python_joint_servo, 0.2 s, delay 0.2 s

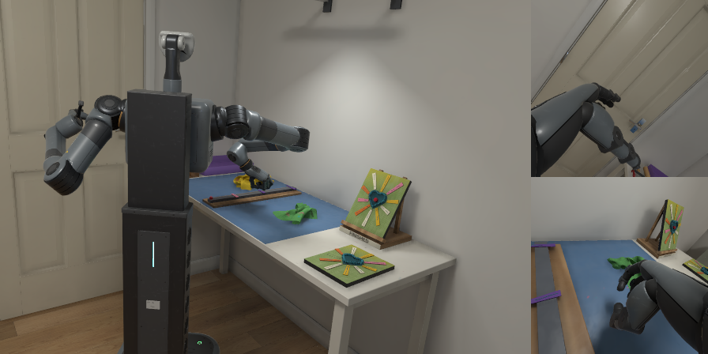R joints 44 68 -61 107 -140 104 -23, 485 -329 82, 30 -9 -95, -23 -97 2, 12, tips 17 27 108, 26 66 109, 6 44 75, -13 40 67. L joints -51 16 46 141 -95 22 -133, 365 422 381, 91 -40 -12, -41 -91 -11, 96, tips 17 13 122, 29 -106 123, 6 -107 125, -18 -107 121. Torso joints 681. Camera -1472 -352 683, 96 0 -27, 3 -100 8
right.servo_j([0.761, 1.178, -1.060, 1.866, -2.445, 1.809, -0.404])
right.gripper.move(0.012)
right.move_thumb(0.017, 0.027, 0.108)
right.move_index(0.026, 0.066, 0.109)
right.move_middle(0.006, 0.044, 0.075)
right.move_ring(-0.013, 0.040, 0.067)
left.servo_j([-0.890, 0.272, 0.809, 2.459, -1.653, 0.378, -2.327])
left.gripper.move(0.096)
left.move_thumb(0.017, 0.013, 0.122)
left.move_index(0.029, -0.106, 0.123)
left.move_middle(0.006, -0.107, 0.125)
left.move_ring(-0.018, -0.107, 0.121)
torso.move(0.681)

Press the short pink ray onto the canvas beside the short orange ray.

right.servo_j([0.954, 0.990, -1.207, 1.702, -2.390, 1.752, -0.856])
right.move_index(0.025, 0.066, 0.109)
right.move_ring(-0.013, 0.040, 0.066)
left.servo_j([-0.891, 0.272, 0.811, 2.461, -1.650, 0.379, -2.327])
